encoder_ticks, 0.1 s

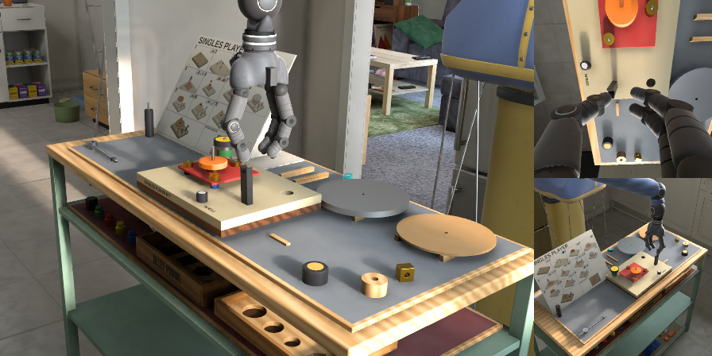R joints 108 22 -123 96 -62 14 -11, 804 -89 158, -1 0 -100, -99 11 1, 30, tips 0 -31 181, 15 21 178, -15 22 178. Torso joints 810. Base. Camera 1512 808 500, -60 -73 -33, -78 63 3
3278,2296,644,3138,1342,2210,1923,30,0,-31,181,15,21,178,-15,22,178,810,0,0,2048

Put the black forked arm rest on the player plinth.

3277,2295,644,3136,1341,2213,1922,23,0,-24,177,15,21,178,-15,22,178,810,0,0,2048
